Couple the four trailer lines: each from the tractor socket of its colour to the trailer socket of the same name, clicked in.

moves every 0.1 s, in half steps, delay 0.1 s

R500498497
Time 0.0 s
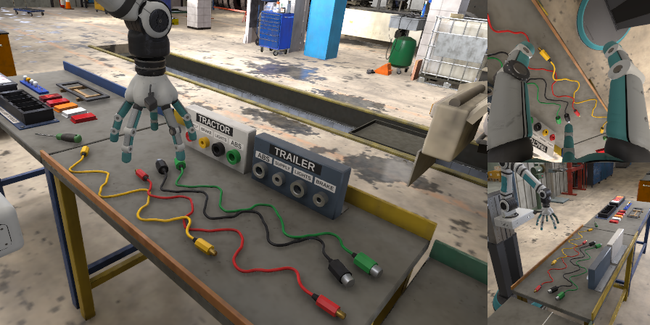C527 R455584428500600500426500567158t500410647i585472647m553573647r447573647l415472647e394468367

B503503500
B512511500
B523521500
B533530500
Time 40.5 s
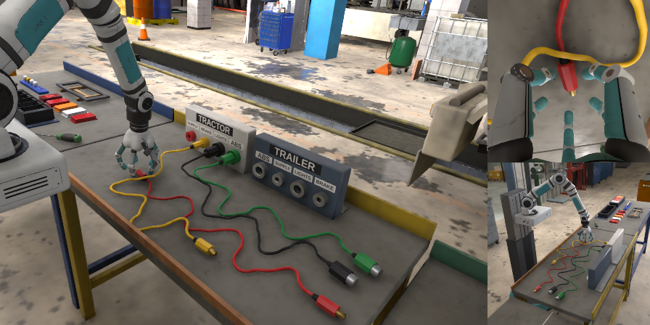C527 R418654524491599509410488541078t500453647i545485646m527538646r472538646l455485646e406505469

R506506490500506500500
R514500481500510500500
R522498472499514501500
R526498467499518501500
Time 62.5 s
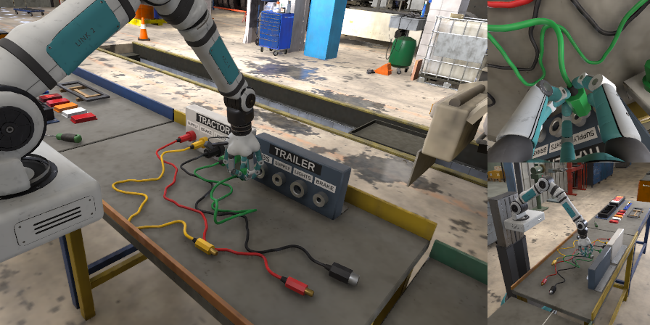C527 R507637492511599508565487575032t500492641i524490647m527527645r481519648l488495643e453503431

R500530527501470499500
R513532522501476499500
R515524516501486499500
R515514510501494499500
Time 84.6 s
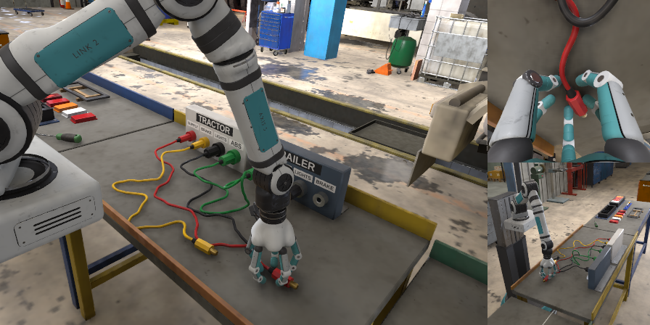C527 R527657410509599492586488451048t500469647i529490647m520526648r480526647l471490647e475505400

Rt500512500i488504500m501503499r509490500l512504500
Rt500512500i488504500r510489499l512504500
Rt500505500i499500499r511488498l506502499
Rt500500499r509490497l505501499
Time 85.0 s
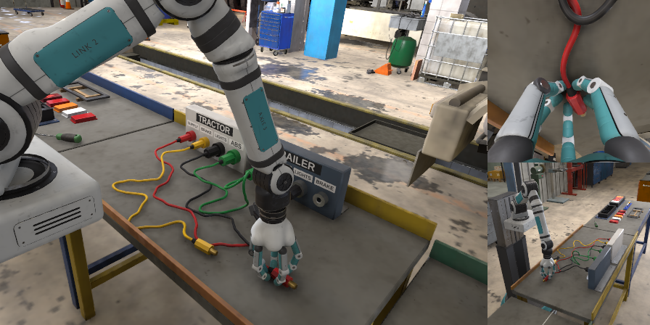C527 R527657410509599492586488451039t500481648i521494649m521528647r482522650l484495647e475505400

Rt500504498i494501497m499500500r508492495
R500498500t500516492i477507489m489486494r517480486l516505491
R499492501t500527485i463512477m480474484r525469473l529509478
R499482499t500529481i460513470m478472479r528465468l531510473
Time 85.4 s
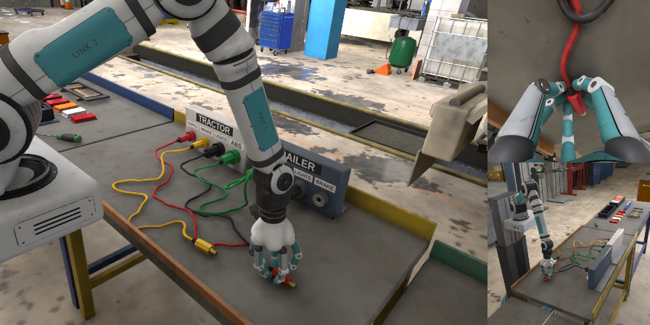C527 R527657410509599492586488451034t500483647i521494648m520526646r483519649l489496645e475505400

R499472499t500522486i465510477m482477485r524471476l524508481
R499464499
R499460499t500521486i463510475m481476484r525472475l524509480
R499462499t500524483i460511470m479473480r527469470l528510476
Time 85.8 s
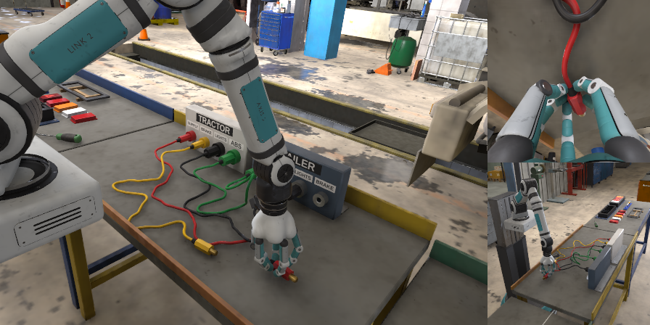C527 R527650410509599492586488451030t500486646i521495648m519525646r484517648l491496644e473501399

R499470499t500526481i457512466m477471477r528466467l530511472
R499482499t500528479i456512464m476469475r529465464l532511470
hold
Rt500527480r529466465
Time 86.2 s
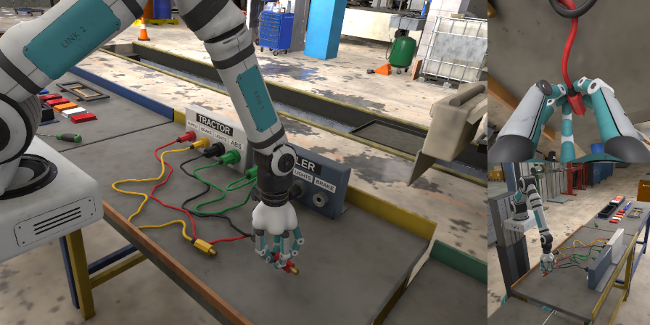C527 R527645410509599492586488451028t500487645i521496648m519524645r484516648l491496644e469497398

hold
hold
hold
R500498497
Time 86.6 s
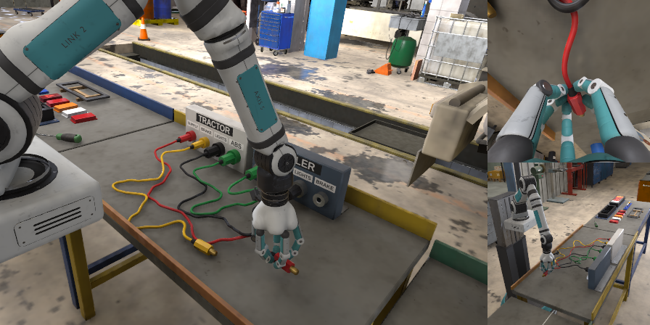C527 R527646410509599492586488451028t500487645i521496648m519524645r484515648l491496644e469497398

hold
hold
hold
R498490509500494500500
R497480519501486501500
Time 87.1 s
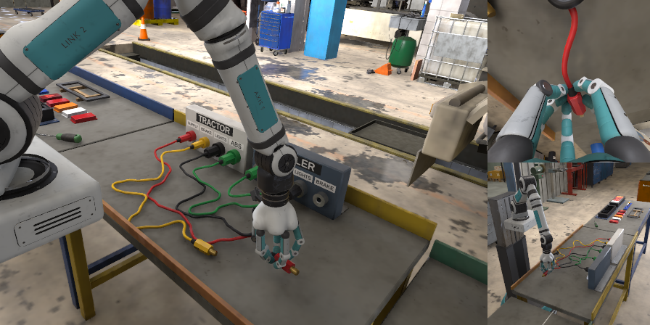C527 R527646410509599492586488451028t500487645i521496648m519524645r484514647l491496644e470497398

R496470531501478501500
R495464539501470501500
R493464547500466503500
R492472554500466503500
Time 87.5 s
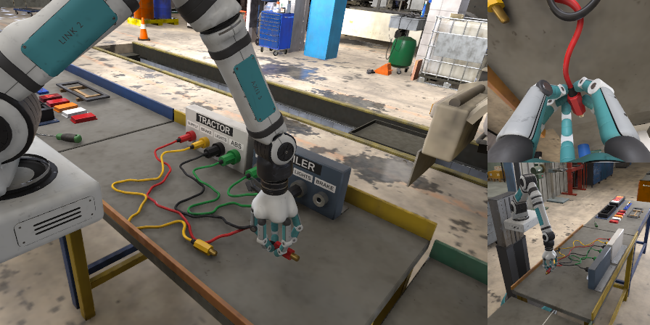C527 R526641415509599494592489462027t500487645i521496648m519525645r484514647l491496644e466494400

R492482560501464501500
R491492561501464501500
R491496561501464501500
R491498564501464501500
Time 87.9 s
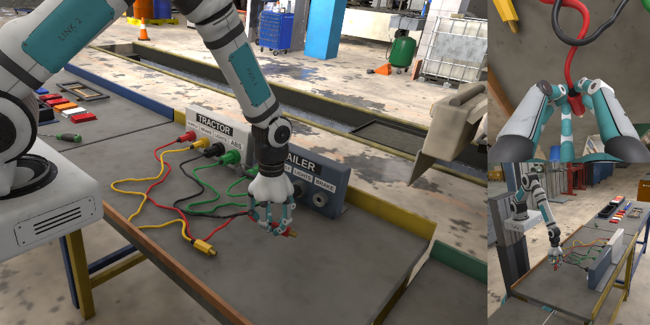C527 R524636429509600497599491492027t500487645i521497648m518525645r484513647l491496644e463493405

R491498564501464501500
R491498564501466501500
R492496563501466501500
R491498564503464500500
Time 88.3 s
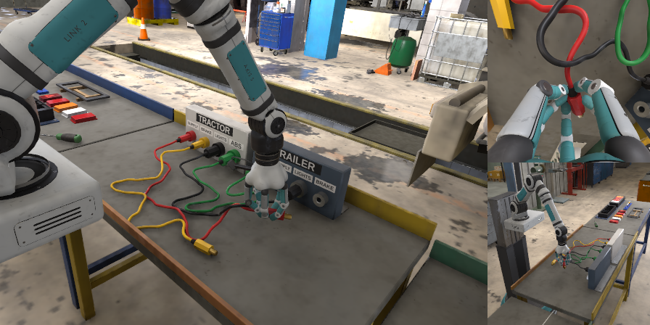C527 R523636441509600499598492515027t500487645i521497648m518525645r484513647l491496644e462495411

R491498564503464500500
R492496563501464499500
R489498563501464499500
R491498564503464500500
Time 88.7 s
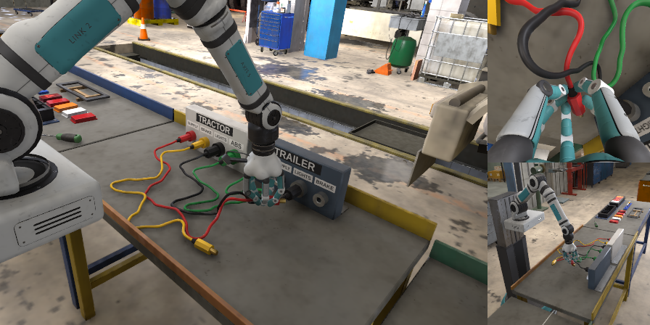C527 R521636458509600502589491544027t500487645i521497648m518525645r484513647l491496644e461497417

R491496564503466500500
R492498563501466499500
R493502558501464499500
R499506552501464499500
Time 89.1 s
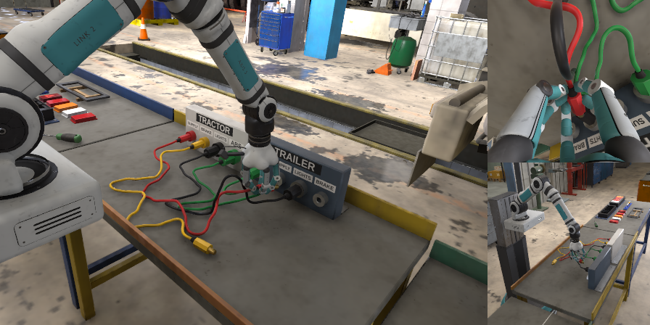C527 R519636472508600505574490566026t500487645i521497648m518525645r484513647l491496644e460501423

R504516544503466497500
R510524533503468497500
R514528523501472499500
R517526517501478499500
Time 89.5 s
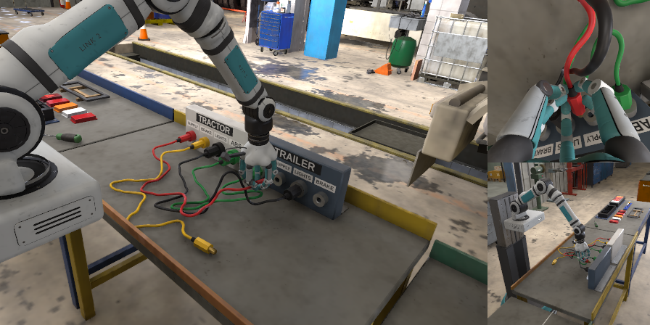C527 R520640482508599508554489583026t500487645i521497648m518525645r484512647l491496644e461507428

R515520513501488499500
R512512511501494499500
R506504505
hold
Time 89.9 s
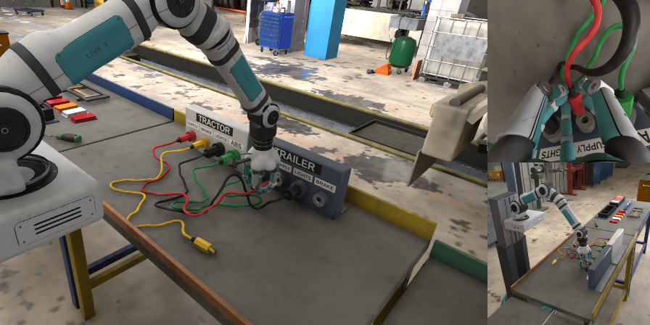C527 R523645485508599509544489589026t500487645i521497648m518525645r484512647l491496644e463512430

hold
R503498503501500499500
R509500508500498497500
R513500512501496496500
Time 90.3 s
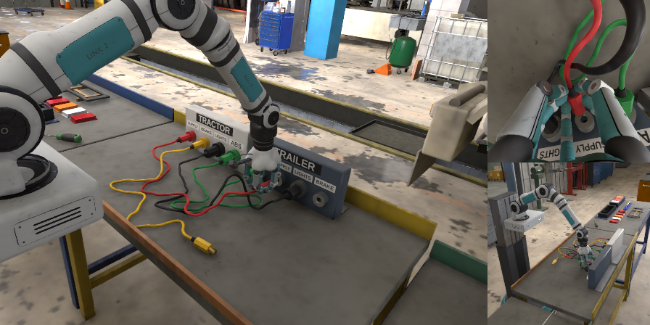C527 R524645487508599510543488589026t500487645i521497648m518525645r484512647l491496644e464513430

R514500515503496497500
R516498515501496499500
R516498515
R516498515501500499500
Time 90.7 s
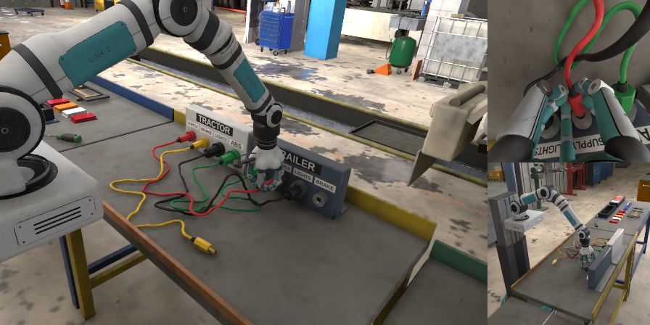C527 R527646490509599510540487591026t500487645i521497648m518525645r484512647l491496644e464516432

R515496516
R520492520
R519494517501500499500
R521492519m477471476r528472468l531513471
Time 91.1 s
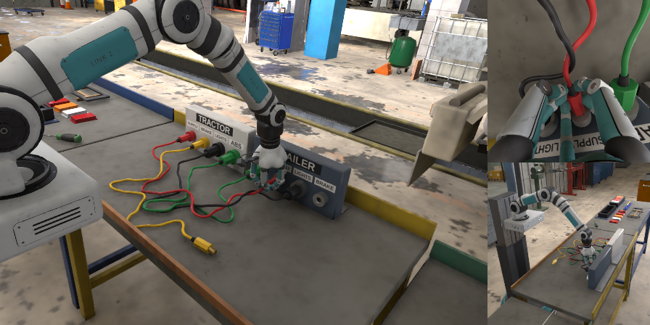C527 R529646492509599510540488591025t500486646i521495648m519523645r485510646l492494644e466519433

R521490521
hold
hold
R509494508
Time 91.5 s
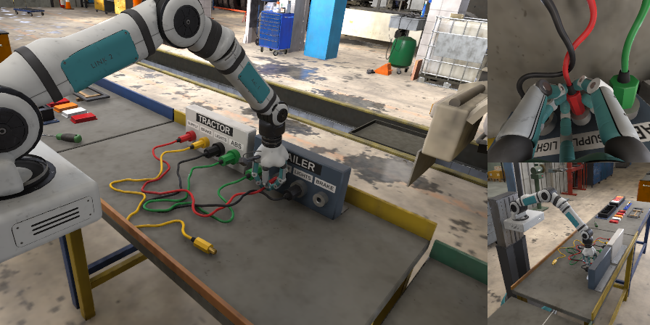C527 R530646493509599509540488591024t500486646i522494648m519522645r486509645l492493644e466521433

R503494503
R499496499
R498496496
R498496496
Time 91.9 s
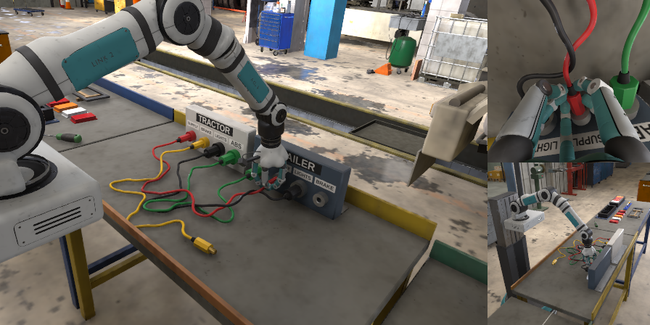C527 R530646493510599510540487591024t500486646i521495648m518523645r485509646l492494644e466520433

hold
hold
R501496501i457511464m478471476r527474469
R503496503t500513489i469507478m484479485r519484481l517508484
R501496501500506500500t500487499i498498494m498498497r502508497l488498499
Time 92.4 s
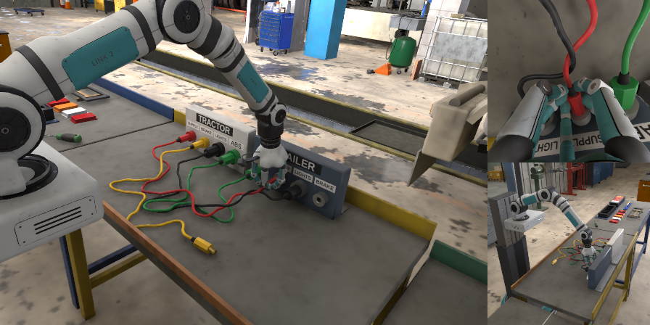C527 R530646493510599510540487591024t500487645i521496648m518524645r485509646l492495644e466519433

R499496499500510500500t500471501i521491498m508512501r488526501l469492503
R495496493501514499500t500472502i525490499m510516502r487529502l463491504
R492496491501516499500t500474502i525491501m510517502r486531502
R489498488500514500500t500481501i511496501m505508501r492517500l486496501
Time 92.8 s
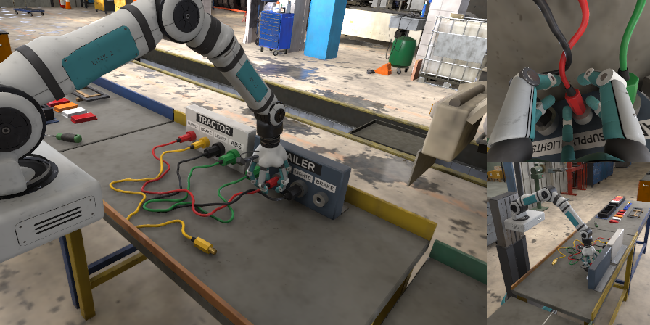C527 R530646493511599510545486588056t500466645i535489646m524532646r478526646l468489646e465519433

R488500487499512501500t500484500i503499500m501501500r498506500l491497500
R485498484t500486500r501499500l498499500
R483494483t500487501i499501500r502496500
R482488481m499499500l501500500
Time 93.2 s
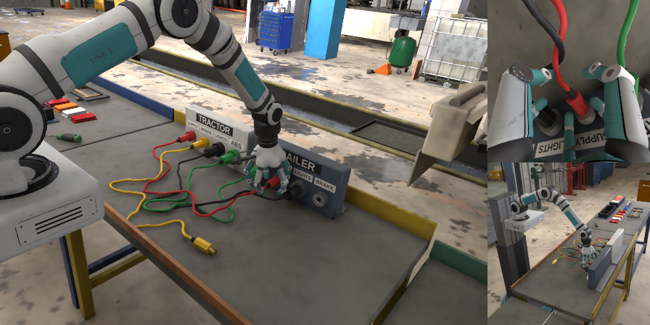C527 R528645491512599509552486584080t500455645i546485646m528539647r471541646l454485646e464517433

R479484479500504503500t500488502r501498500
R474474475499512504500t500487502
R467462471499518504500
R471456472499526504500t500500501
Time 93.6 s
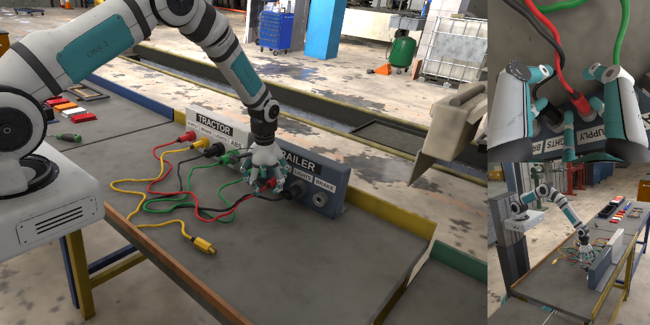C527 R525641488512599509556486582084t500444647i545486647m528538647r472538646l455485646e462511430

R473460470499532504500t500508500
R470470465499536504500t500510500
R464480457500538503500
R456490450500538503500
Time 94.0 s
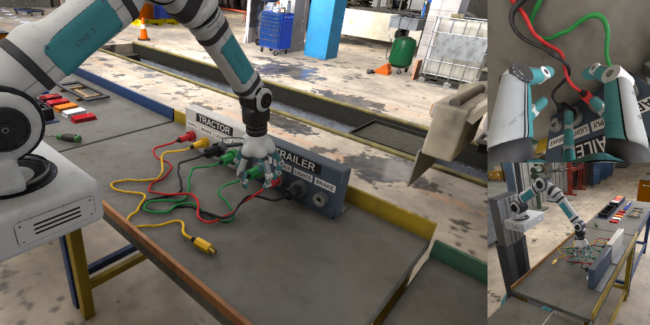C527 R518633481511599506575488565079t500451647i545486647m528538647r472538646l455485646e457502426

R452496446500536503500
R453500445499536501500
R453500445499536501500
R452500446500536503500
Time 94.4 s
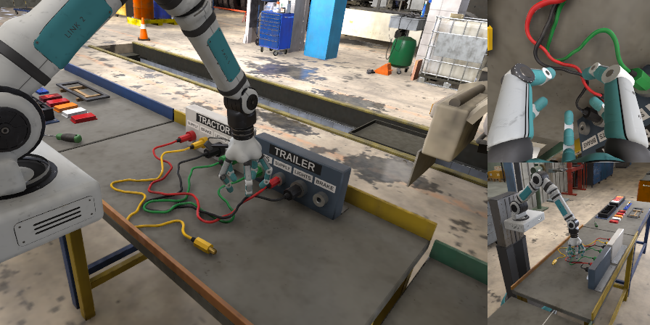C527 R508633469511599503590488542078t500453647i545486647m528538647r472538646l455485646e453494422

R452500446500538503500
R451500443499538501500
R453500445499536501500
R452502446499536501500
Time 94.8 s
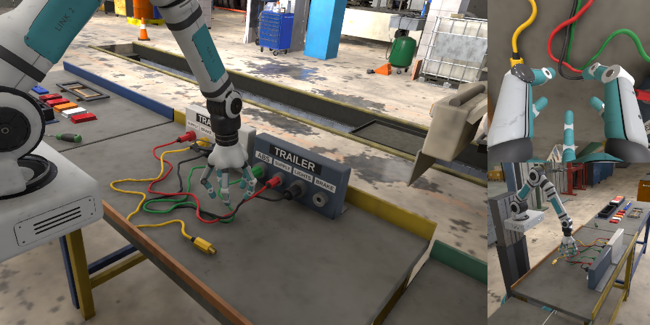C527 R497633458511599500598490515078t500453647i545486647m528538647r472538646l455485646e448488418

R453504447500538500500
R456508450500538500500
R459514453499536499500
R462522455499536499500
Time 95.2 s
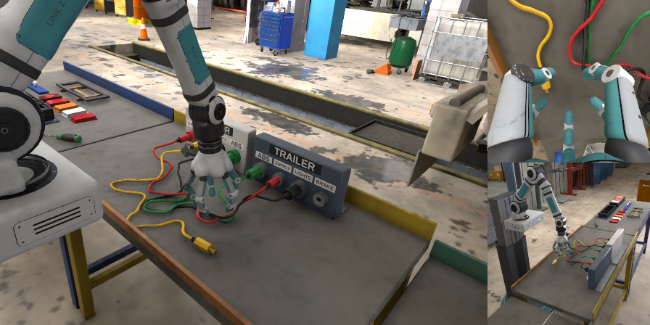C527 R488635447510599497599489487078t500453647i545486647m528538647r472538646l455485646e445484414

R464526460500538500500
R467528462500536500500
R468526464499532499500
R476520470500526497500
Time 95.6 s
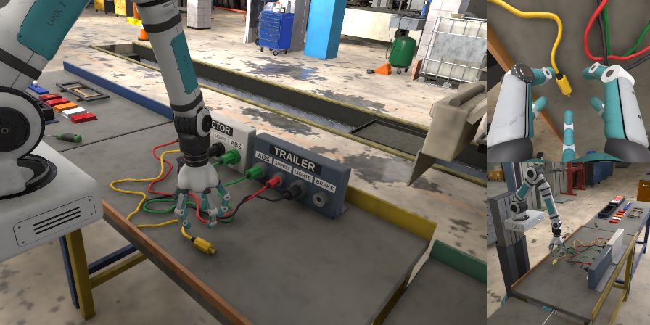C527 R480641438509599493592489461078t500453647i545486647m528538647r472538646l455485646e445485414

R482512478501520499500
R489506488500512500500
hold
hold
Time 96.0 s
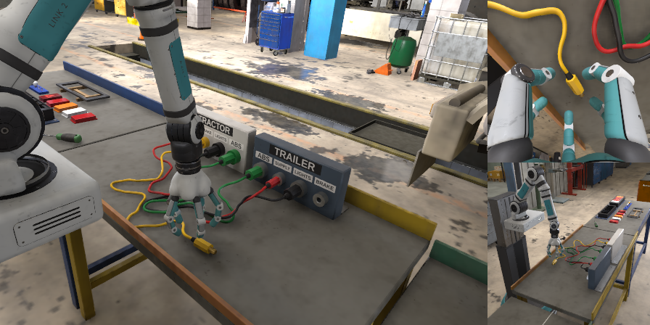C527 R477643435509599492586488450078t500453647i545486647m528538647r472538646l455485646e445485415

hold
R498512496500496500500
R498526496500492500500
R499536499500488500500
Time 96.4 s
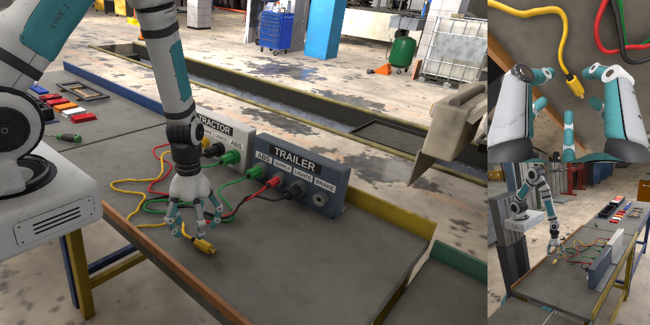C527 R476645434509599492587488452078t500453647i545486647m528538647r472538646l455485646e446486416

R497542497500490500500
R499538499501494501500
R499532499501496501500t500502500i498500500m499498500r501499500l501501500
R500522497t500506500i495501500m497496500r503496500l505502500
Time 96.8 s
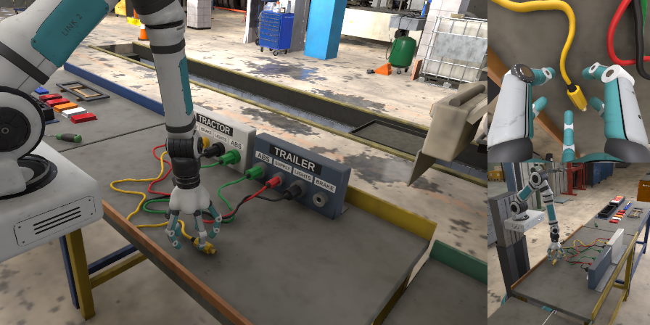C527 R476654435509599493590488457078t500453647i545486647m528538647r472538646l455485646e451492421

R500516497t500509500i492502500m495493500r505494500l508503500
Rt500511500i490503500m494491500r506492500l510503500
Rt500511500i489504500m493491500r506491500l511503500
Rt500511500i489504500m493490500r506491500l511503500
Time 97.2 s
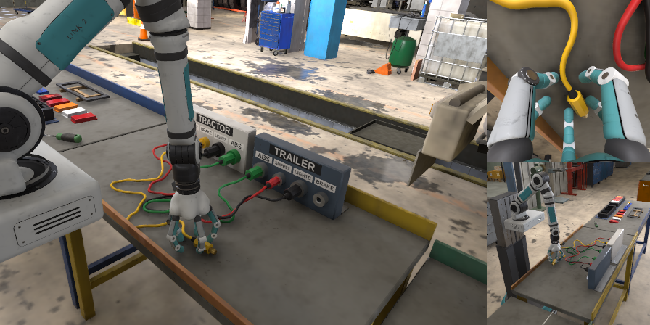C527 R476657435509599493590489458060t500463647i536488647m522530647r477532646l463488646e454496423

Rt500511500i489504500m493490500r506491500l511504500
Rt500512499i488504500m500501499r507491500l511504500
Rt500513499i488504500r508490500l511504500
Rt500513499i488504500r509489499l512504500
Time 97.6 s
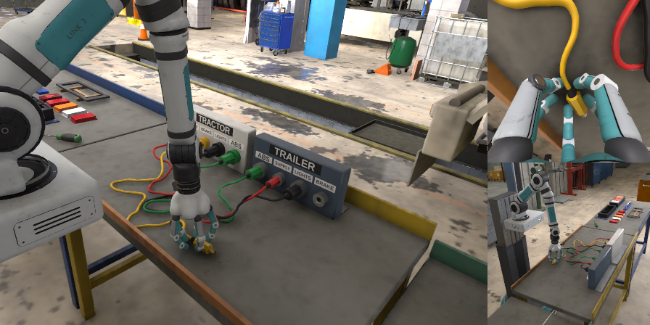C527 R476657434509599493590488458043t500476647i523493647m521527648r481524648l476492647e453495423

Rt500506499i499500499r510488498l508502499
Rt500503499r508491497l505502499
Rt500501499r509489497l504501500
R500498500t500507497i489503496m495494498r511487493l506502497
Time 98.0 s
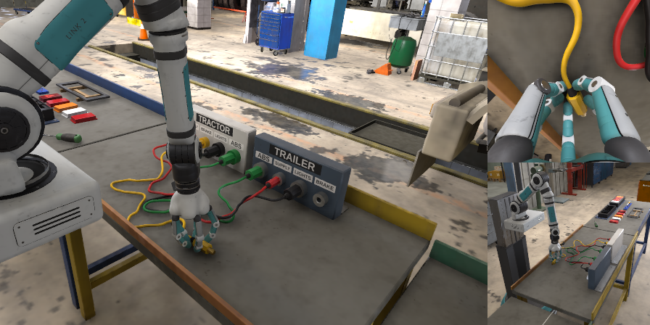C527 R476657434509599493590488458038t500481647i522493647m521528646r482521650l485495646e453495423

R500494500t500519489i473508485m486481490r521474481l521507486
R499484499t500528482i462512473m478471480r528466468l531510474
R500472497t500522486i467510478m482478485r524471475l522507482
R498464496l520507484
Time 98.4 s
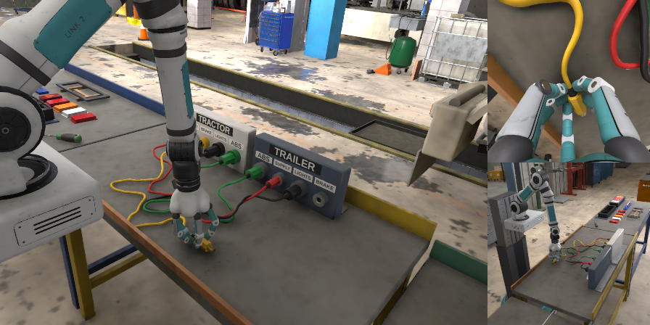C527 R476654435509599493590488458029t500486645i521495647m520524645r485517648l493497642e453494422

R498460496i468509479r523473477
R500464497t500522485i465510475m480476483r525470473l522508481
R500472500t500524483i462511471m478473480r527468469l525509478
R499484499t500527480i459512467m476470476r529466465l528510474
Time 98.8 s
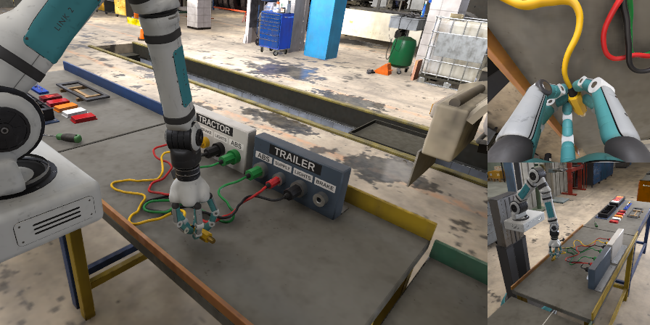C527 R476647434509599493590489458029t500486645i521495647m520524645r484516648l493497642e448488418

hold
R500498497r528466465
hold
hold
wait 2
